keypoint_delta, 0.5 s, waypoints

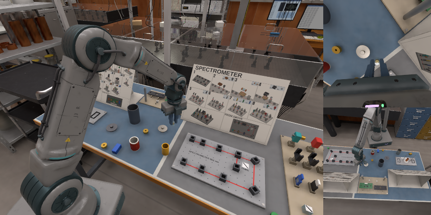R 51 538 566, 0 100 0, 90 0 44, 15. Base. Camera 595, -1 62 78, 100 1 0

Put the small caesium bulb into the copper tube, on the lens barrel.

R363427621504499502496499498 B500500500
